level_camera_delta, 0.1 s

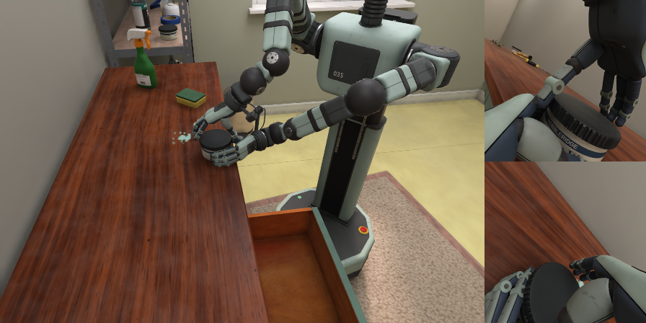R -75 530 727, -4 100 1, -100 -4 0, 81, tips 13 -20 99, 17 100 99, 4 98 100, -10 98 98. L -75 564 730, -98 13 11, 13 12 99, 78, tips 13 3 105, 18 -90 104, 4 -85 105, -10 -93 99. Camera 1550, 0 65 76, 100 0 0

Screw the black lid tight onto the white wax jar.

R501500501499445499500t501500499i500500498m500500500r500500500 L500501500500500500485t504456496i499532504m500505500r497499500
